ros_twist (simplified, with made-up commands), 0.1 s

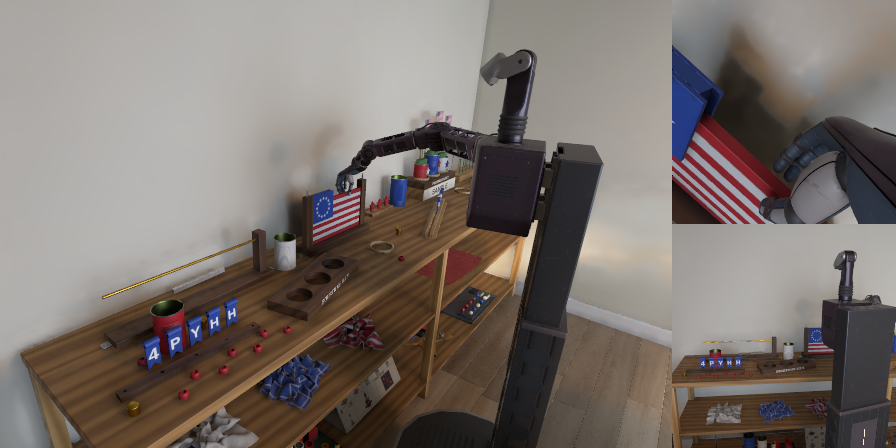R 646 -345 191, -3 7 -100, 99 -16 -4, 24, tips 12 21 105, 17 57 105, 3 58 105, -10 58 102, -23 59 92. Base. Camera -4 1157 701, 38 -85 -37, -91 -42 3

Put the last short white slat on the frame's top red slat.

twist: {linear: {x: -0.042, y: -0.034, z: 0.084}, angular: {x: 0.01, y: 0.00, z: -0.13}}
gripper: {position: 0.024}
thumb: {thumb_x: 0.000, thumb_y: 0.000, thumb_z: 0.000}
index: {index_x: 0.000, index_y: 0.000, index_z: 0.000}
middle: {middle_x: 0.000, middle_y: 0.000, middle_z: 0.000}
ring: {ring_x: 0.000, ring_y: 0.000, ring_z: 0.000}
little: {little_x: 0.000, little_y: 0.000, little_z: 0.000}
cmd_vel: {linear: {x: 0.000, y: 0.000}, angular: {z: 0.00}}
